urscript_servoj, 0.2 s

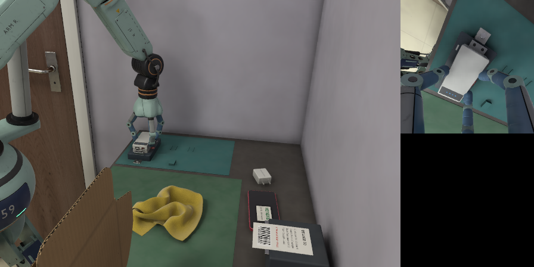R joints -61 35 107 -11 35 54, 199 426 47, -3 0 -100, 96 27 -3, 51, tips 0 -43 147, 24 16 145, -25 16 145. Torso joints 258. Base. Camera 795 -449 556, -38 82 -42, 90 43 2
servoj([-1.0673, 0.6118, 1.8724, -0.1835, 0.6127, 0.9374])
rq_move(163)
set_thumb([0.000, -0.043, 0.147])
set_index([0.024, 0.016, 0.145])
set_middle([-0.025, 0.016, 0.145])
set_torso([0.258])
set_base([0.000, 0.000, 0.0000])

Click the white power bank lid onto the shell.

servoj([-1.0654, 0.6151, 1.8693, -0.1830, 0.6122, 0.9439])
rq_move(190)
set_thumb([0.000, -0.025, 0.143])
set_index([0.027, 0.006, 0.144])
set_middle([-0.025, 0.005, 0.143])
